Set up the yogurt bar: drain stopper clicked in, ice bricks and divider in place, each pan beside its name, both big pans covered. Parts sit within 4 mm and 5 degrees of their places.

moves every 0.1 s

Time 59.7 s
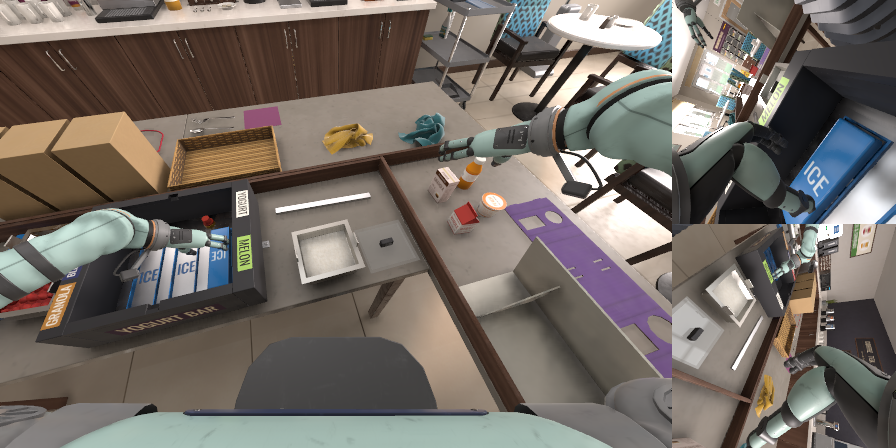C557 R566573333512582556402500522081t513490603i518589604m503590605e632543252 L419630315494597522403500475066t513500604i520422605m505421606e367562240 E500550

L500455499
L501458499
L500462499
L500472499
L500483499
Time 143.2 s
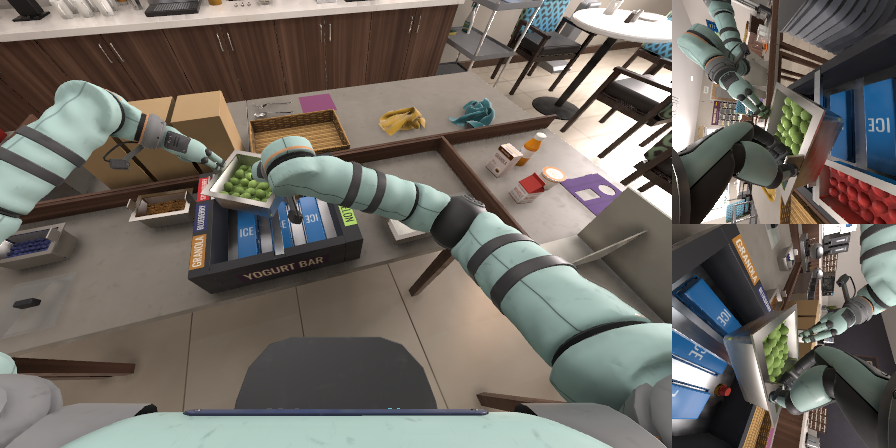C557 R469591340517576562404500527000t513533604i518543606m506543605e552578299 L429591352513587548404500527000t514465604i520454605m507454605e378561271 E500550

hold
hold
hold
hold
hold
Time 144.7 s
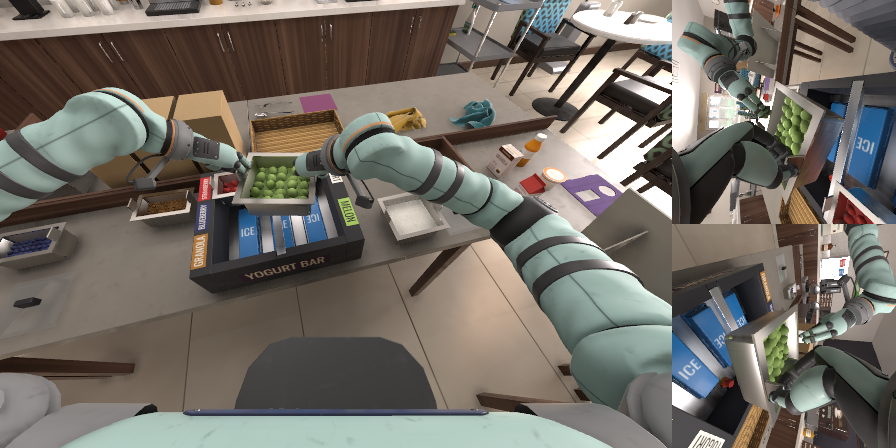C557 R491586338499575566400499498000t513533604i518543606m506543605e579576297 L450585338498586550400499498000t514465604i520454605m507454604e376554268 E500550

R535518498500486500500t503530483i497479489m499487493 L536518477500486499500
R528526499500487500500 L530526480501488499500
R522530500500489500500 L524529483501489499500
R515523500500492500500t503531483m502489494 L517522487500492500500
R509514499500495499500 L510513491500495500500
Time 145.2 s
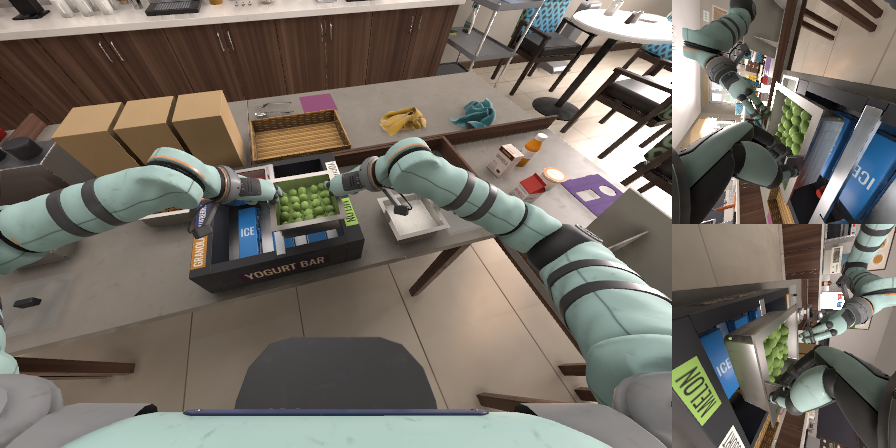C557 R503599338485575564402499478000t513532604i518542606m501543605e595582287 L463599330489586550402500479000t514465604i520455605m507454604e379563271 E500550

R505505498 L505505495t503472485i496516492m497515492
R502500498
L500498498
hold
hold
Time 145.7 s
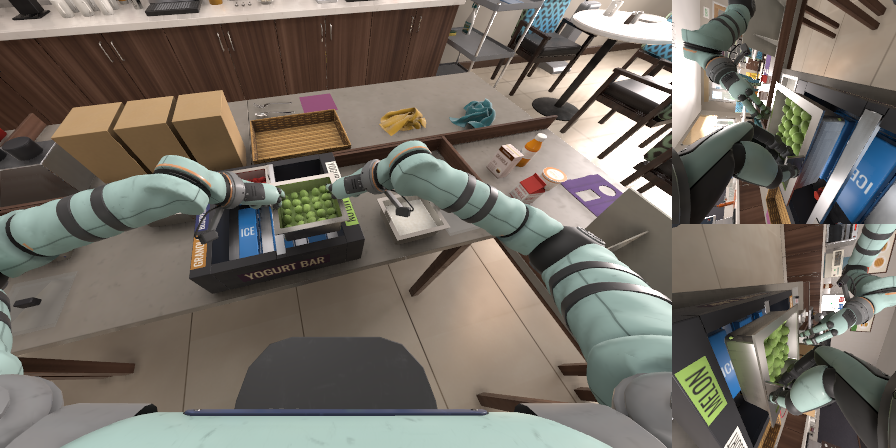C557 R504601338485576564403500477000t513532604i518542606m501543605e596583286 L464600329489586550403500478000t514465604i521455605m505455605e380565272 E500550

R501498499 L500499498
R501500499 L500500498500499500500
R501502499500500500500 L500503498
R501505499 L500507498499500500500
R501514499500500499500e496511495 L500515498
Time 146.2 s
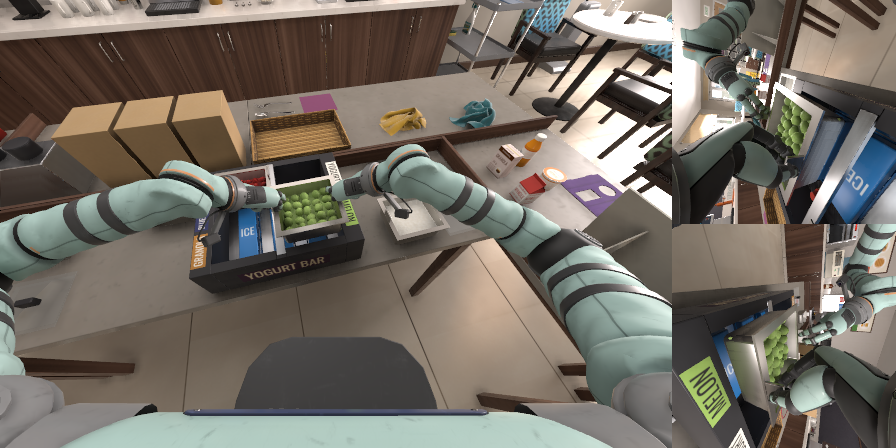C557 R503604339485576563403500477000t513532604i518542606m501543605e595584286 L463604329489587549403500477000t514465604i521455605m504455605e380567271 E500550

R501523499 L500522498
R501527499500500500500 L500526498
R501526498t502530483m503488493 L500527498500500500500
R501521498 L500521498
R501514498 L500514498
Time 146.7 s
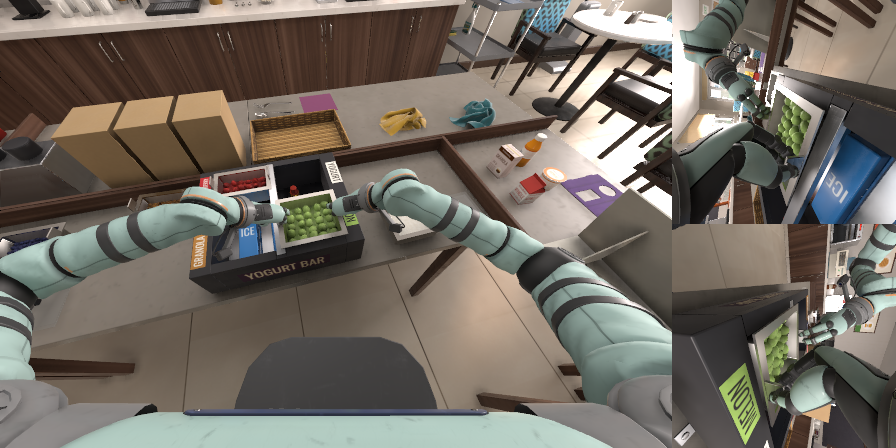C557 R503618339485576563403501476000t513533604i518543606m504543605e594591281 L463618329489587548403500477000t514465604i521455605m504455605e382576268 E500550

R501508498 L500508498
R501504498 L500504499
R501501499m500487492 L500501499
hold
hold
L500499499
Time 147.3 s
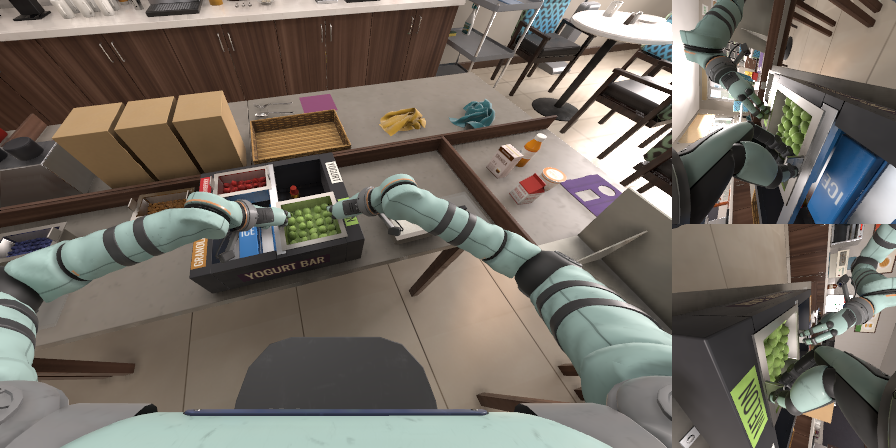C557 R503620339485576563403500476000t513533604i518543606m503543605e593593280 L463620329489587549403500477000t513465604i521455605m504455605e382577268 E500550

R500500500t501524489i498484492m501490494 L500500499t502478489i496512494m500511494
Rt500508497i499494498m501497498 Lt501492497i498504498m500504498
R501499499t500499500i500501500m500501500 Lt500501500i500499500m499500500
Ri501501500m501501500 Lt500501500i500499500m499499500
Rt500499500i500502500m500501500 Lt500501500i500498500m499498500
Rt500498500i500503500m500502500 Lt500502500i500498500m500498500
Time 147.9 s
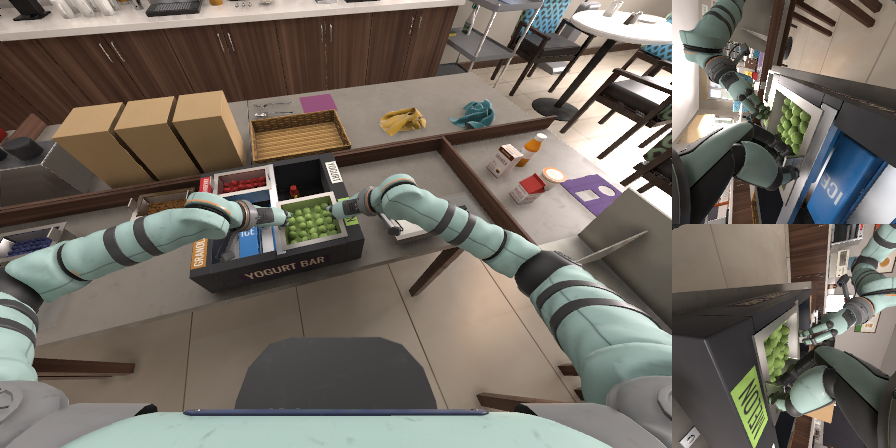C557 R503620339485576563403501477002t513530604i518544606m503545605e593593281 L463620329489587549403500477002t513467604i522453605m505452605e382578268 E500550

Rt500495500i500510501m500507500 Lt500506500i500495500m500495500
Rt501493500i500514499m500507500 Lt500506500i500494500m500494500
Rt500496500i500513498m501505500 Li499494500m501497500
Rt501500500i500504498 Li499495500
Rt500502500i500499500 Li499497500
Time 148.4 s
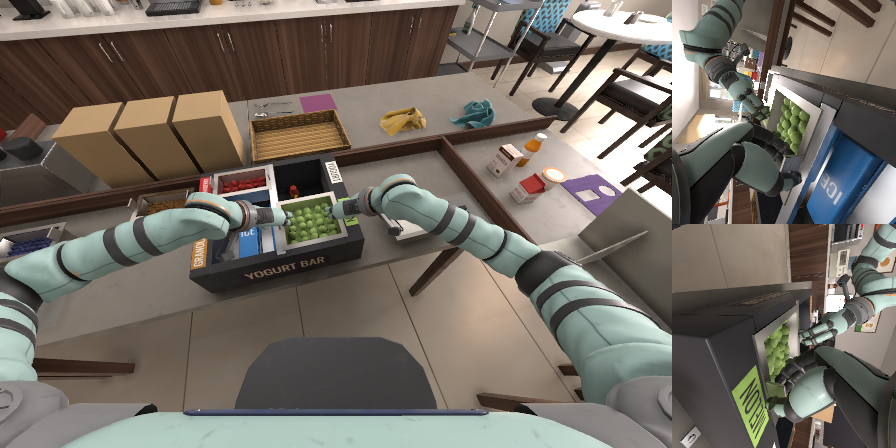C557 R504620339485576563403501477017t513524604i518556605m503552605e593593280 L463620329489587548403500477014t513473604i520446605m505447605e382578268 E500550

R500494499 L500494499i499501500
R500487499i500498500 L500487499
R500475499 L501475499
R501467499 L501467499
R501470499 L501470499
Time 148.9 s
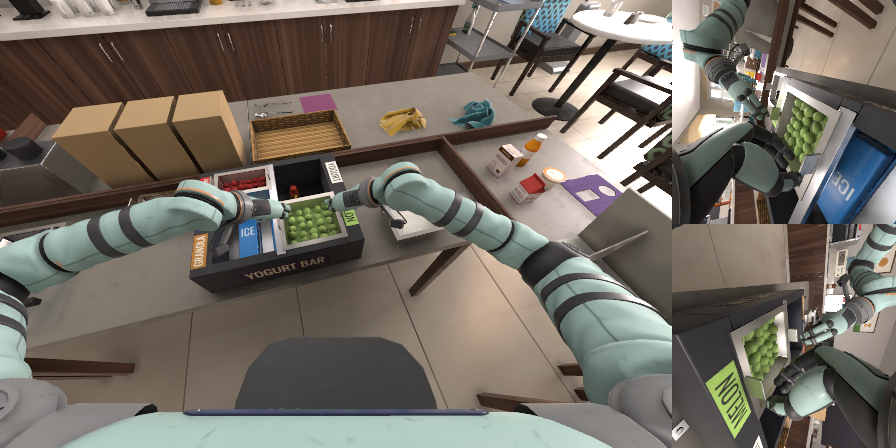C557 R503613339485576563403501477014t513526604i518553605m504552605e594588284 L463613329489587549403500477014t513474604i520447605m505447605e381572270 E500550

R500478499 L500478499e498491503
R500488499 L500487499
hold
R501498499
hold
R501499499t500497500i500503500m500503500 L502499499t500504500i500497500m500496500
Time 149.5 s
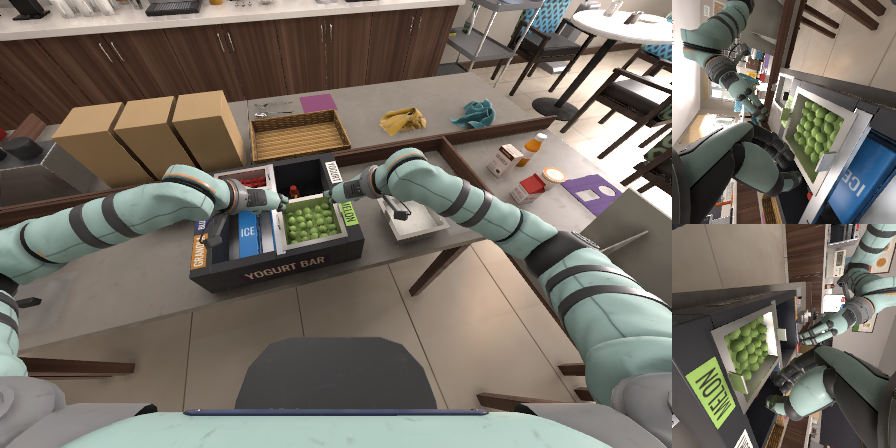C557 R504605339485576563403501477014t513526604i518553605m504552605e595585285 L463605329489587548403500477014t513474604i520447605m505447605e381569271 E500550

R507500500t500495500i500505500m500505500 L507499500501500500500t500505500i500496500m500495500
R515500502 L515498502
R527502505m500503500e517499489 L529498504502499500500
R538504507e523497484 L541499507503499501500
R546505509500499500500e527494482 L548498508503500501500
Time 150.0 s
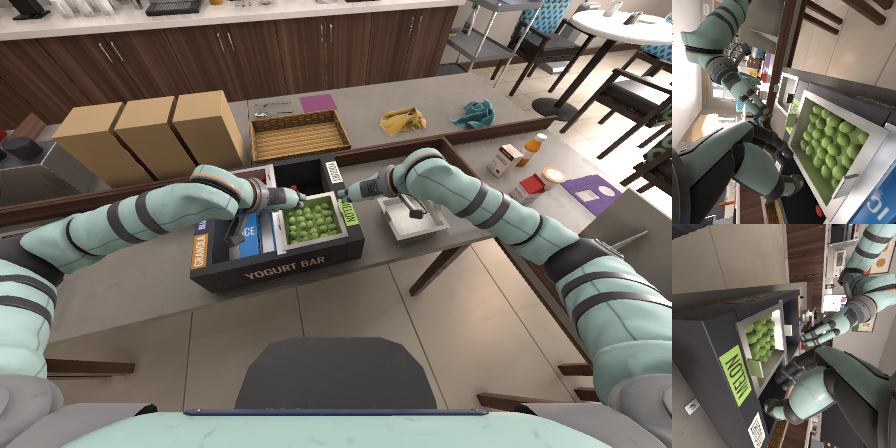C557 R515607341485576563403501477024t513521604i518558605m504558605e603584281 L475605332488585551403500476023t513478604i520443605m506443605e390575279 E500550

R549506509e526493481 L551498508503500501500
R548506509e524494481 L551499508503499501500
R548505509500500500500e520493482 L550499508504499500500
R548505509e517495483 L548501508504500500500
R547505509 L547503507504500501500
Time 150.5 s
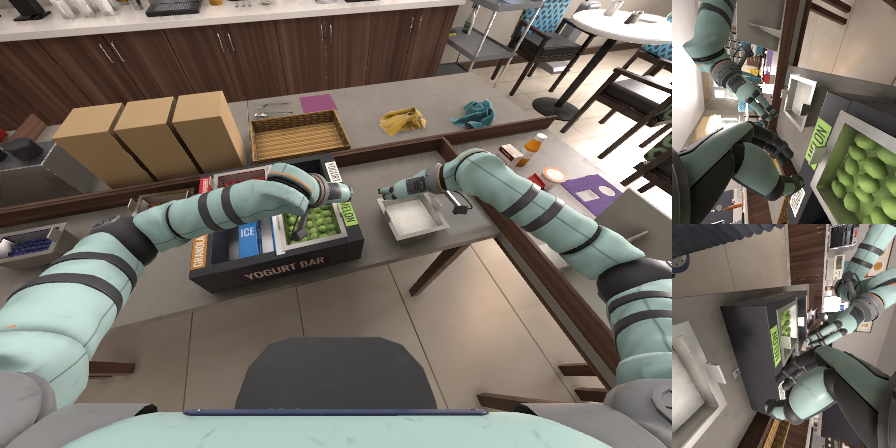C557 R541610346484576563403500475024t513521604i518558605m504558605e615580270 L502606337486582555403500475023t513478604i520443605m506442605e415582293 E500550

R547506509499500500500 L547509507503500501500
R547506509 L546513508503500500500
R546509509500499500500 L544517508504500500500
R544512509 L542520507504499500500
R541515508 L539522507503499500500
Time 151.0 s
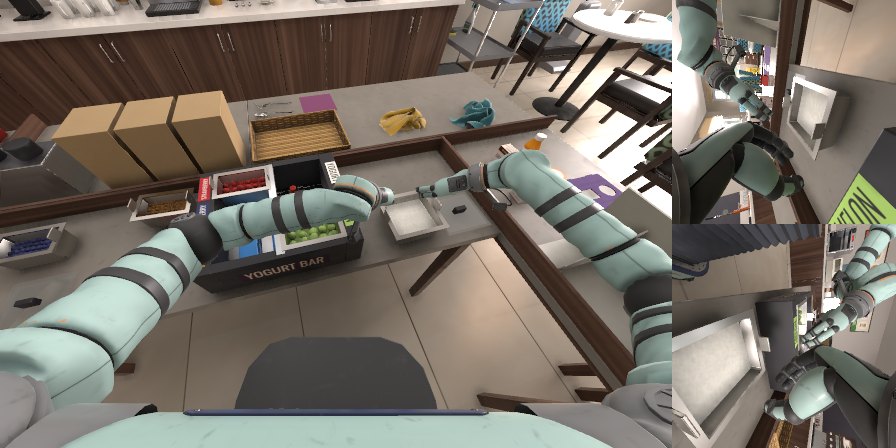C557 R567616352482576562403499474024t513521604i518558605m504558605e619580264 L527614341484578560403500474023t513478604i520443605m506442605e440586296 E500550

R536516507 L535521506503500500500
R526513504 L525516504
R515508502 L515510502
R506503501 L506504501
R500499499500500499500 L500500500501500500500
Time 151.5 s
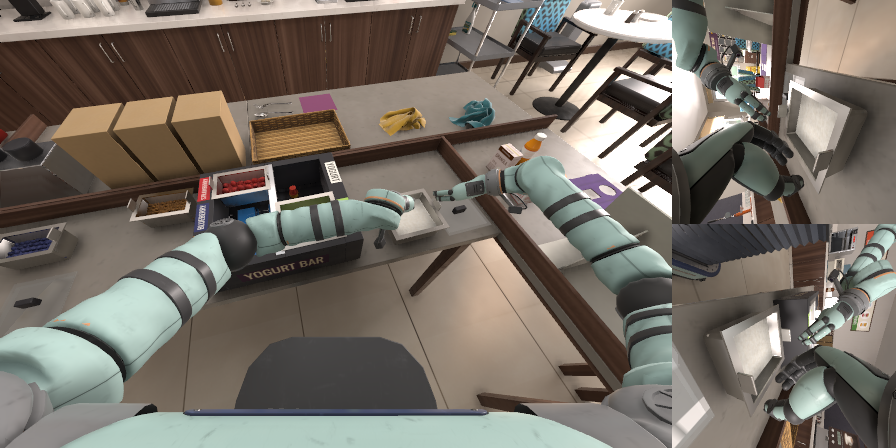C557 R580623354483576562403499474024t513521604i518558605m504558605e617582264 L540622344483577562404500474023t513478604i520443605m506442605e453587294 E500550

hold
R499498499
hold
hold
R498498499
R497498499 L498498499
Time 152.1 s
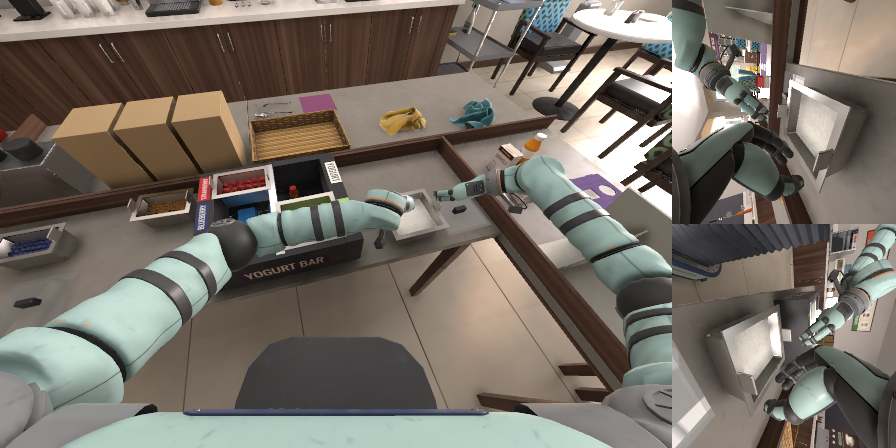C557 R580623354483577562403500474024t513521604i518558605m504558605e618582264 L540622344483576562404500474023t513478604i520443605m506442605e453587294 E500550

hold
hold
hold
R499501499 L499502499
R499504498 L499506499
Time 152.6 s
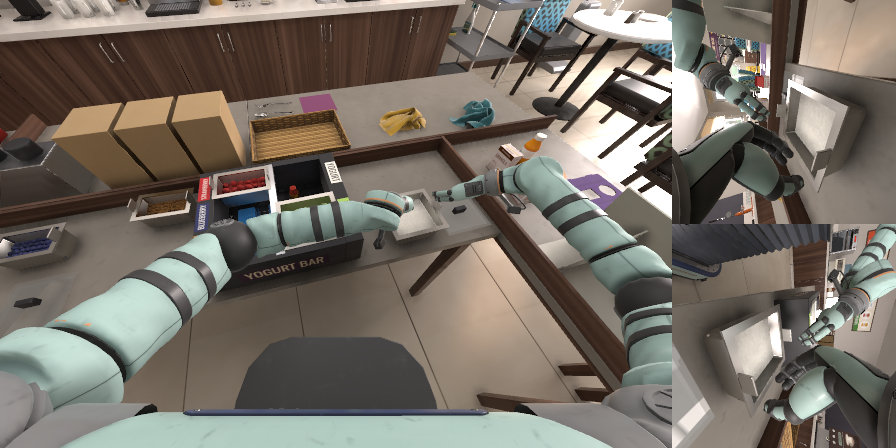C557 R579623354483577562403500474024t513521604i518558605m504558605e617582264 L540623344483576562404500474023t513478604i520443605m506442605e453587294 E500550

R499508498 L499509498
R500512499 L498513498500501499500
R500516499 L498517499
R499518499 L499518499500500500500
R499513499 L499514499
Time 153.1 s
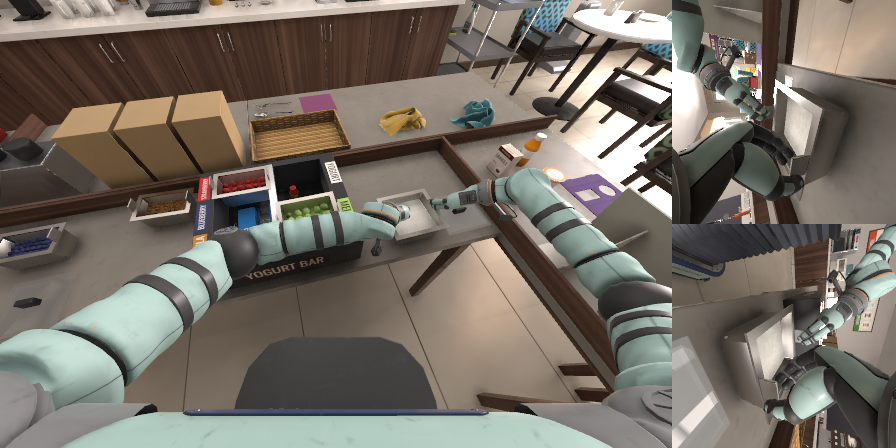C557 R580631354483577562403500474024t513521604i518558605m504558605e615586264 L540631344484577562403500474023t513478604i520443605m506442605e454590292 E500550

R499507499 L499507499
L499502499
hold
hold
Rt500504500i500497500m500497500 Lt500498500i500501500m500503499
Rt500506500i500494500m500495500 Lt500495500i500504500m500505499
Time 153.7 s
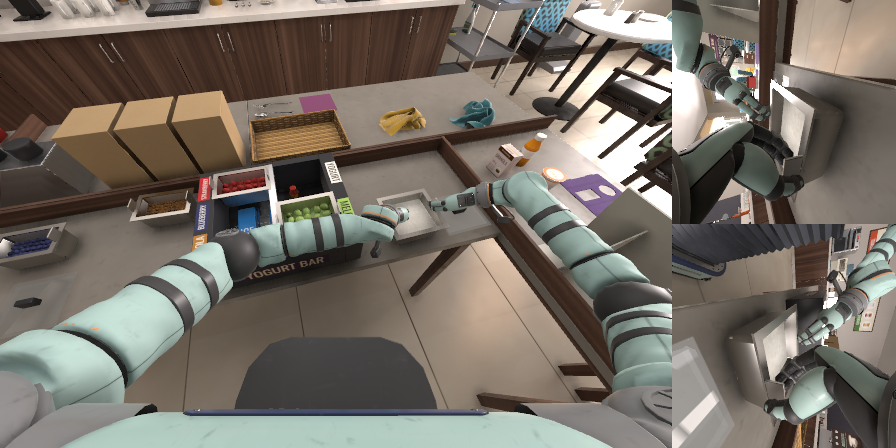C557 R580634354483577562403500474024t513521604i518558605m504558605e614587264 L540634344484577562403500474023t513478604i520443605m506443605e454591291 E500550

Rm500495500 Lm500505500
Rt500505500i500494500m500495500 Lt500496500i500504500m500504500
Rt500504500i500494500m500495500 Lt500497500i500504500m500504500
Rt500504500i500494500m500495500 Lt500497500i500504500m500505500
Rt500504500i500494500m500495500 Lt500497500i500504500m500504500
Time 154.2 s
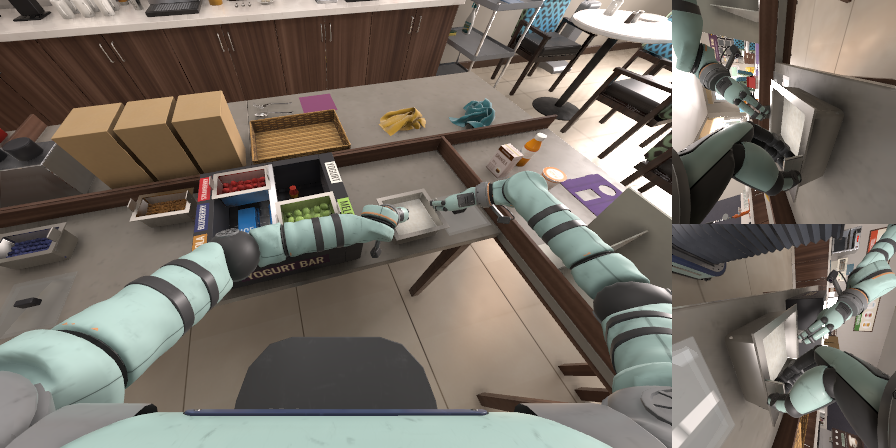C557 R580634354483577562403500474006t513529605i518548606m504549605e614587264 L540634344484577562403500474010t513472604i520449605m506450605e454591291 E500550

Rt500505500i500494500m500495500 Lt500496500i500504500m500505500
Rt500505500i500498499m500495500 Li500504500m500505500
Rt500501499i500496498m500499499 Lt499496500i500504500m500505500
Rt501513495i499489496m500496497 Lt499496500i500505500m500499500
R500499499t503525488i498482491m500492495 L499499499t499500500m500501499
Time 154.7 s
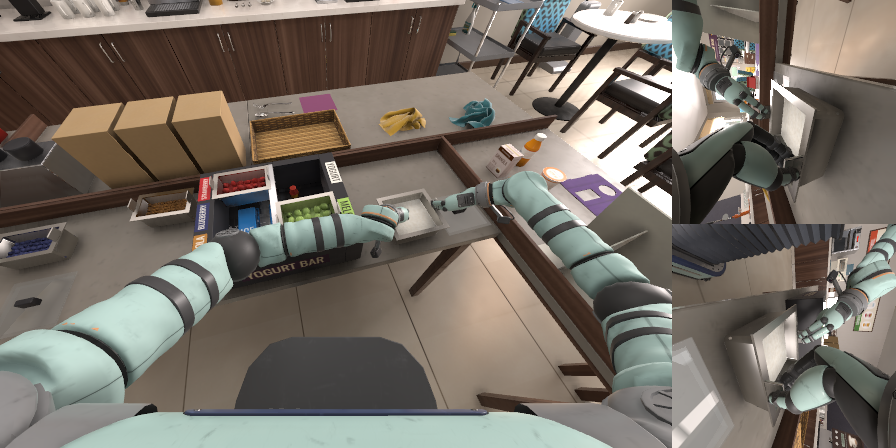C557 R580634354483577562403500474000t513532605i518544606m503545605e614587264 L540634344484577562403500474001t513468605i520454606m506454606e454591291 E500550

Rt504532482i497477488m501490494 Lt501489495i499505497m499508496
Lt503477489i497511494m498514493
Rm501490495 Lt505470483i496515492m498517490
Ri497476487
R499498499
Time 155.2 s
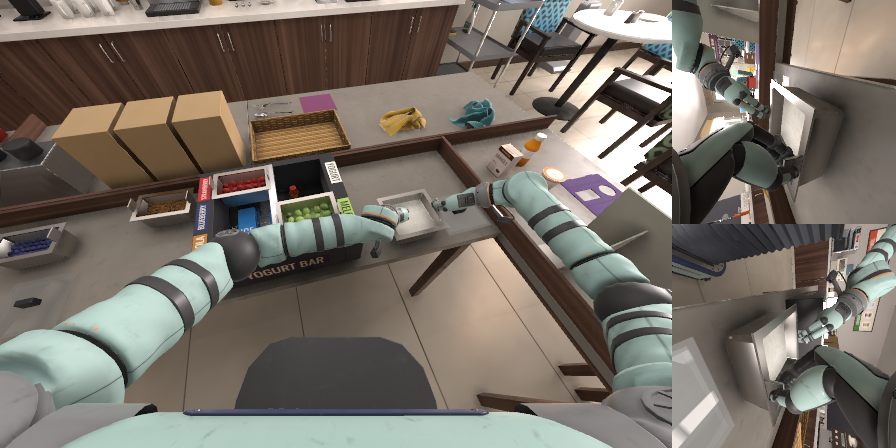C557 R580634354483577562403499474000t513534604i518544606m506545605e614587264 L540634344484577562403500474000t513466604i521456605m506456605e454591291 E500550

R499494499 L499494499
R499488499 L499488499
R499475499 L499475499e498489508
R499464498 L498464498
R499457498 L498457498
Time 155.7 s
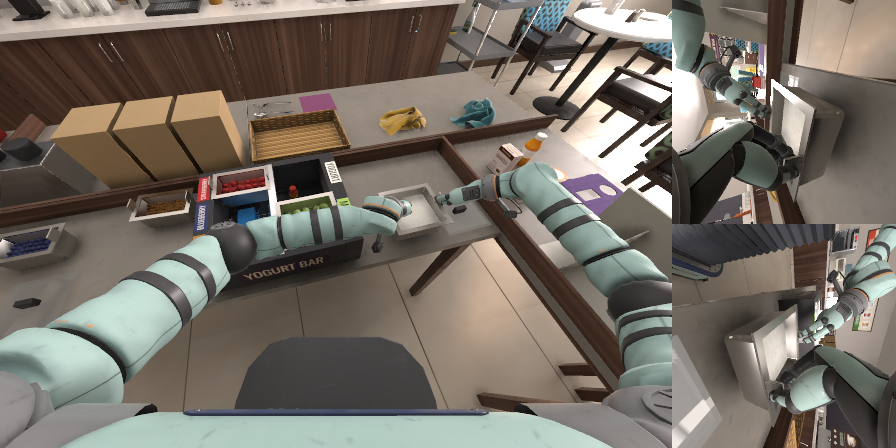C557 R579625354483577562403500474000t513534604i518544606m507544605e617583263 L540625343484577562403500474000t513466604i521456605m505456605e452588293 E500550

R499452498e511476503 L499453498
R499450499e511473503 L499451498
R499451499 L499452498
R499454499 L499455499
R499458499 L499459499
